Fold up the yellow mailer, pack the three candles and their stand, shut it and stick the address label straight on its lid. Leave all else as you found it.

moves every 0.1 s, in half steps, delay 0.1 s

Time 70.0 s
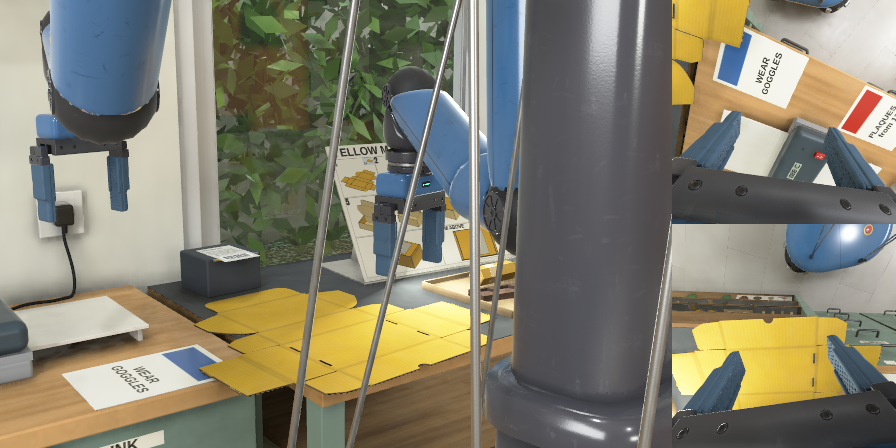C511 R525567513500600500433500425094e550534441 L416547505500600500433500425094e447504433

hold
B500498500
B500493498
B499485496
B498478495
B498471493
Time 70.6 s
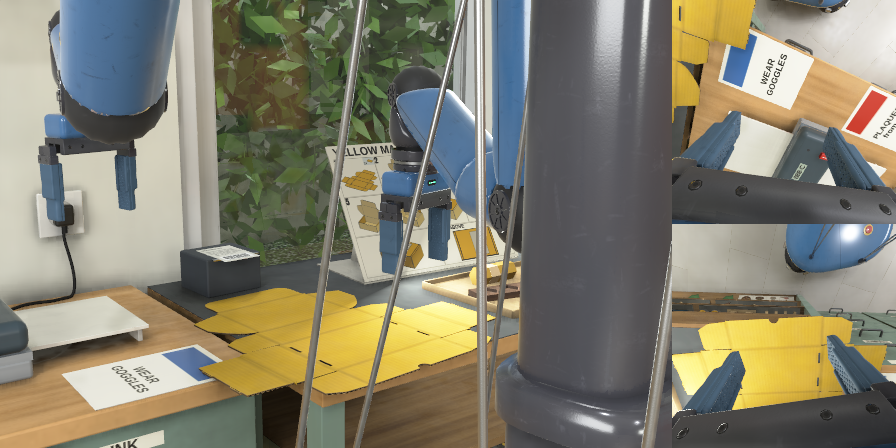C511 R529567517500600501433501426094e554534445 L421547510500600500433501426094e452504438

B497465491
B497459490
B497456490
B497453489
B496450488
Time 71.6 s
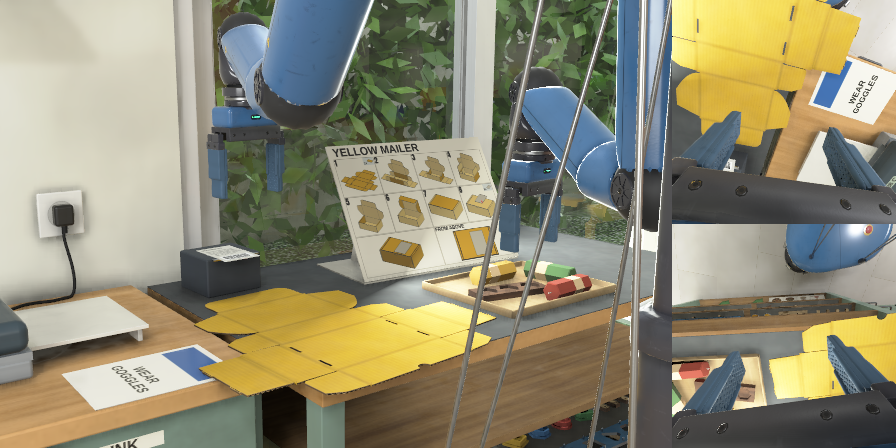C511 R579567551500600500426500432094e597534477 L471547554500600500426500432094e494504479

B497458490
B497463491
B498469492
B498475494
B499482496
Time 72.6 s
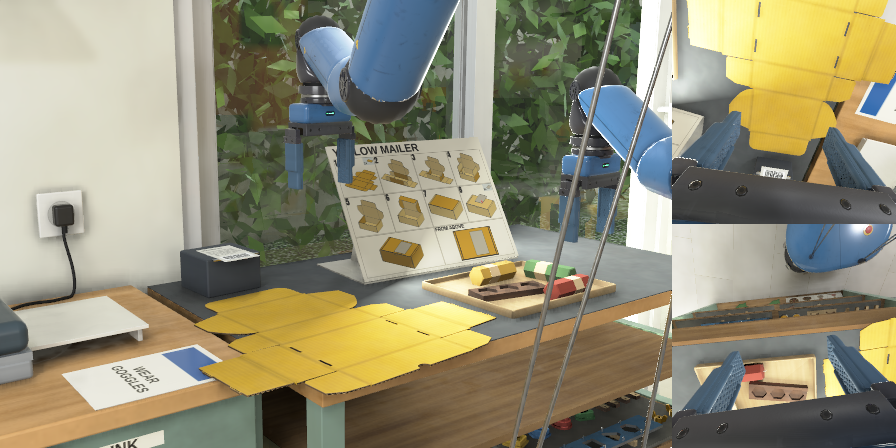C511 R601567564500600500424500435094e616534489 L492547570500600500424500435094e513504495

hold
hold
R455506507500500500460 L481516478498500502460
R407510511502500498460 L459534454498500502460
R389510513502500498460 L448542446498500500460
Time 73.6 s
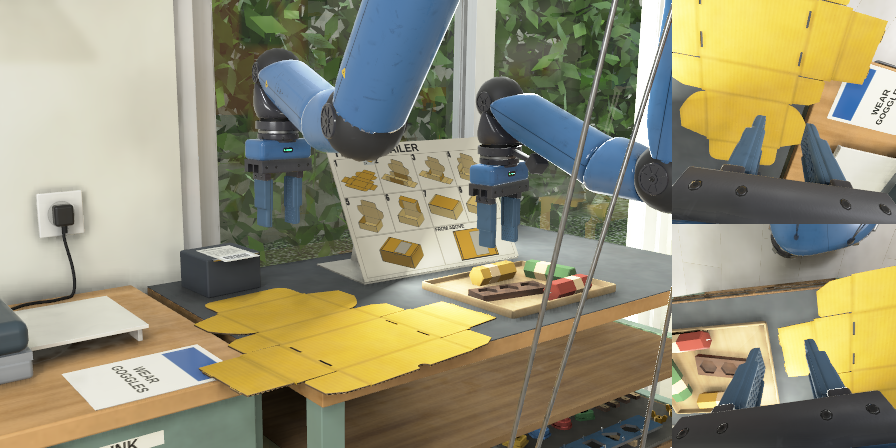C511 R560572569503600502424504435043e607534508 L474562551497600498424497435042e508515481

R391510514502500500500 L454540447498502502500
R389508515 L450540447496502502500
R387510515502500500500 L450540447
R387510515 L454542449498500502500
R391512514502502500500 L459550456
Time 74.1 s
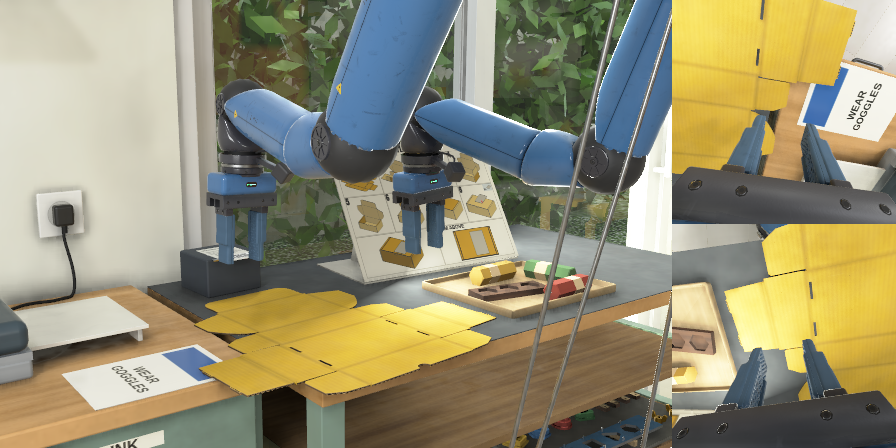C511 R529575573505600503424506435043e588528521 L460573537496600496423494436042e505520472

R395518514 L465558462498500502500
R411540512502500500500 L477566474
R433568510 L488574487
R462592506 L495578494
R488596503 L500572498
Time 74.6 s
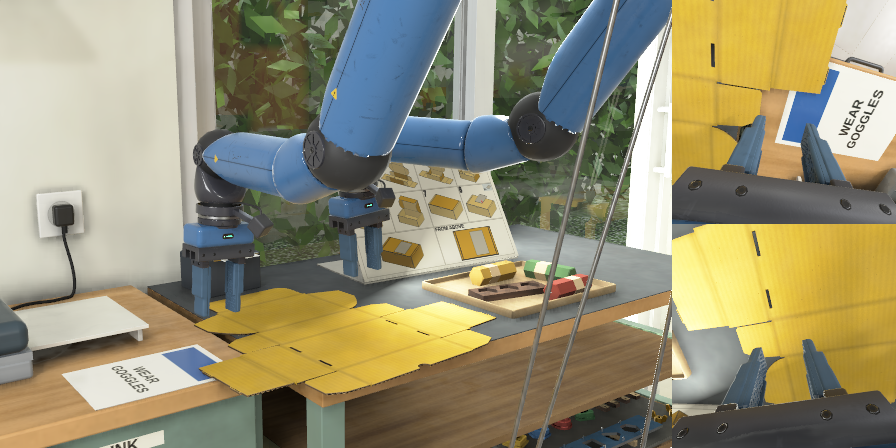C511 R508590576506600504424507436043e570518529 L454593531495600495423493436042e503520469

R500562500 L502544500
hold
hold
hold
R502500500
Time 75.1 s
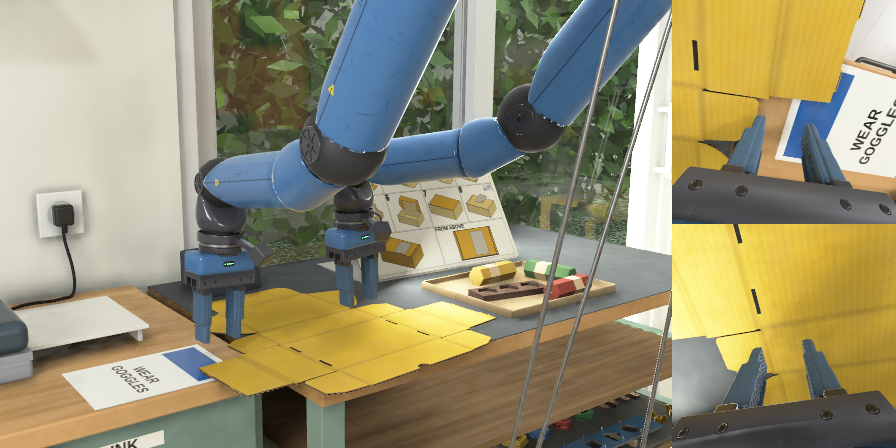C511 R508598576505600505424507436043e569517530 L455598531495600495423493436042e503520470

hold
R498512500 L498512498
R494530497 L495530494
R493538495 L493536495500498500500
R496530498 L496530498
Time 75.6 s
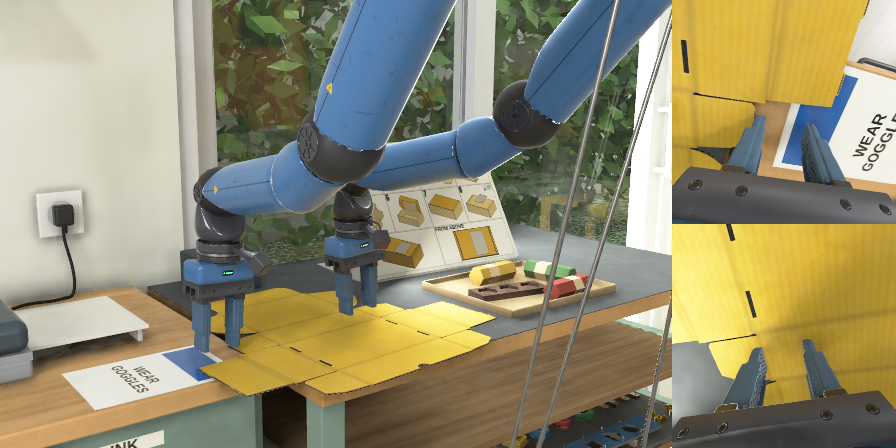C511 R508603575505600504424507436043e566514532 L454604530495600495424493436042e501518472

R498518498 L498520500
R500512500
hold
hold
R502512500 L511506505
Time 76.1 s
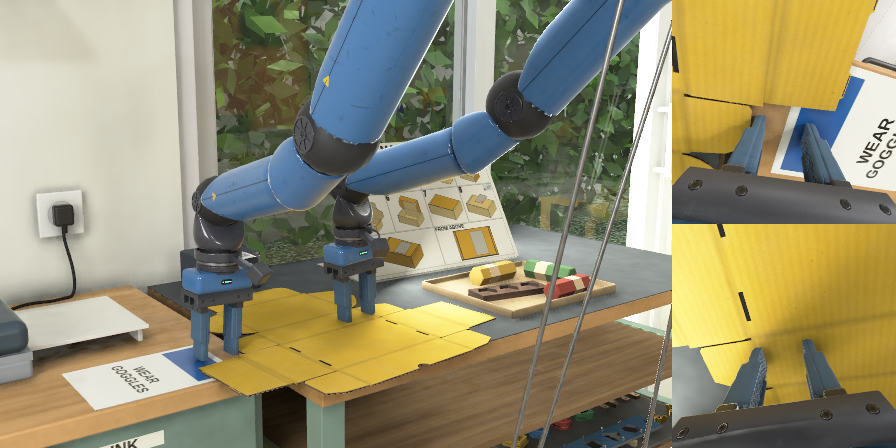C511 R507604575504600504424506436042e565513533 L454605530495600496424494435042e500517473

L517500512
L515490512
L509482509
R502512500 L509476509
L512472513
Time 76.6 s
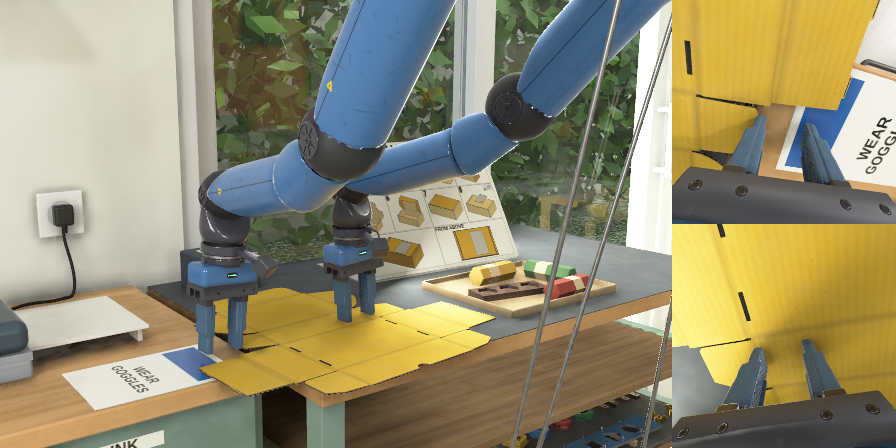C511 R507604575505600504424506436042e565513533 L456601531494600495424492435041e502519472

L516468516
L520466520504500496500
L527470525
L531476529505502493500
L536484534505502493500
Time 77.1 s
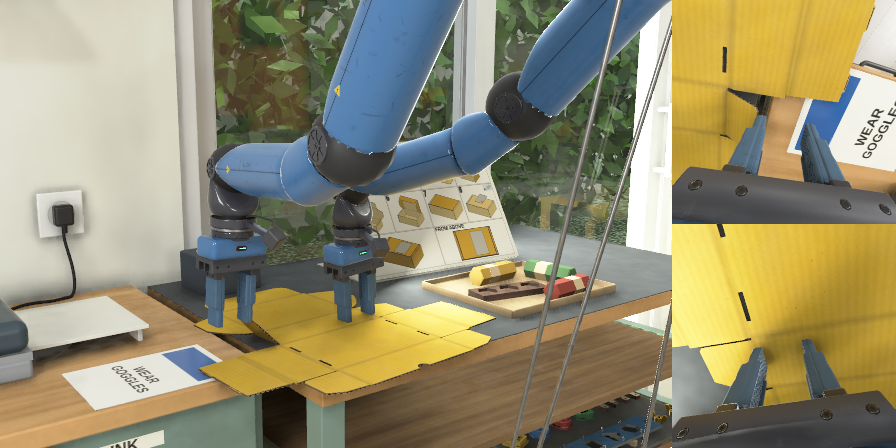C511 R507604575504600504424506436042e565513533 L461592535496600497424495435041e505520471

L540496536503500494500
L547508541504500496500
R502512500500500498500 L545512543
L543520541502500498500
R504510502 L540532538
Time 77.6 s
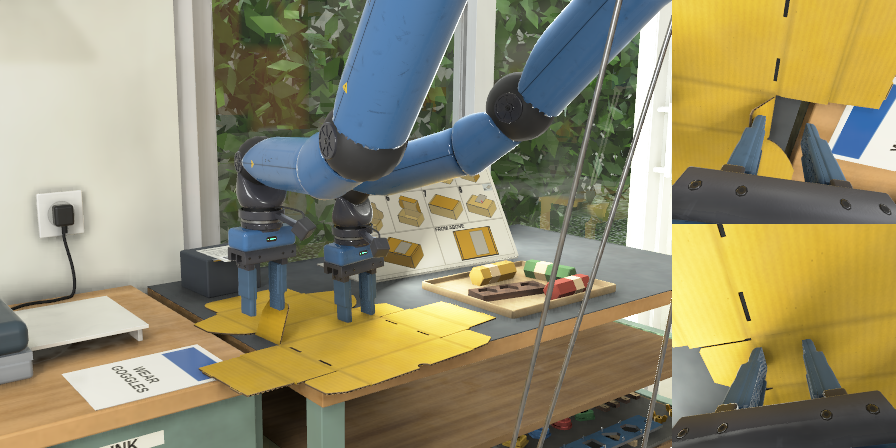C511 R507604575504600504424506436042e565513533 L473593545499600500424499435042e508518476

R502494502 L532546531
R511480507 L523552524
R551478543 L513544513
R598488582 L506530503
R620498599 L504520498
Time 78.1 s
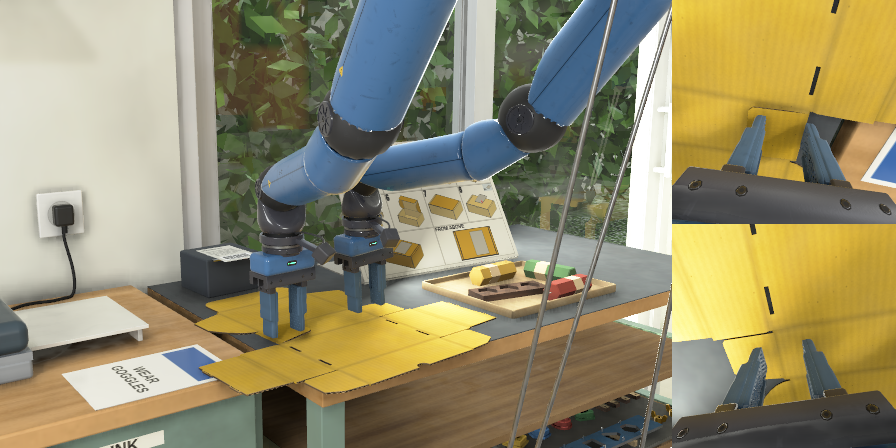C511 R518601584505600504424507436043e574518533 L478603551500600501424501435042e507513484

R611506596
R565516561
R514522521
R494520501
R492512497
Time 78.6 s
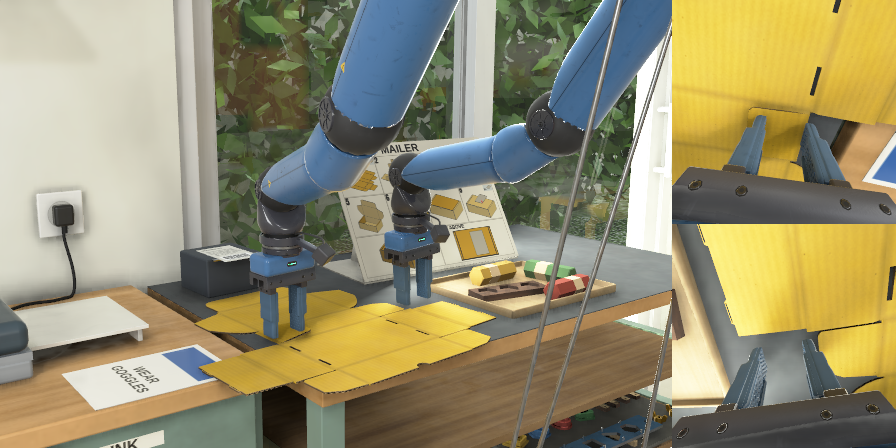C511 R533604597505600504424506436043e580519538 L478603551501600501424501435042e507513484

R489506495
R485502492
R489494495
R489484495
R489476495
